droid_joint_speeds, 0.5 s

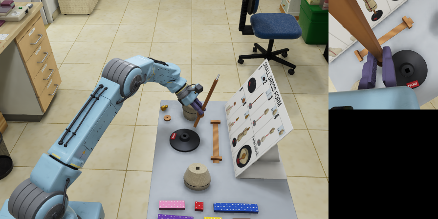R joints 31 59 6 68 -83 81 -82, 569 -433 155, -34 -67 -66, -89 45 0, 10. Torso joints 540. Base. Camera -355 -374 971, 75 7 -66, 7 -100 -3

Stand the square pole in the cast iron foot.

[-0.24, -0.03, -0.18, 0.35, -0.54, -0.13, 0.43, 1.00, 0.000, 0.000, 0.000, 0.000]
